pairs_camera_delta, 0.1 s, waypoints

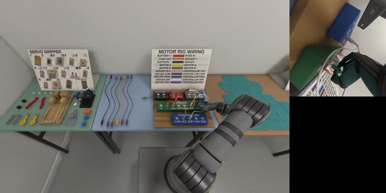R 348 31 767, -38 -54 75, -91 37 -20, 0, tips 16 32 90, 15 51 91, 5 38 53. Base. Head 0 52. Camera 703, 0 -62 -79

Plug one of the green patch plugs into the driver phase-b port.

position x=+0 y=+3 z=+4 rotation rx=-0.2 ry=+0.0 rz=+0.1 thumb thumb_x=+1 thumb_y=+7 thumb_z=-3 index index_x=+1 index_y=-8 index_z=-4 middle middle_x=+0 middle_y=-1 middle_z=+0 | base forward=+0 left=-1 turn_left=+0.0 | head pan=-0.3 tilt=+0.1
